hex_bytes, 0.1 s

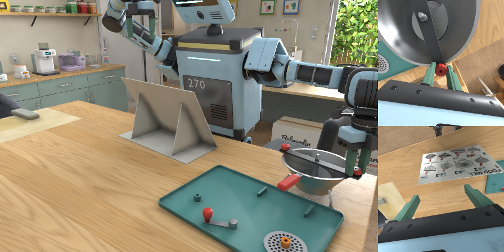R -189 56 1187, 0 100 0, 80 0 -60, 110. L 446 376 681, 1 100 0, 98 -1 22, 27. Base. Camera 498, 0 35 94, 100 0 0

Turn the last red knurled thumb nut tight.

8008008008008008000007FC7FB80180D7FCA6DD49800800800
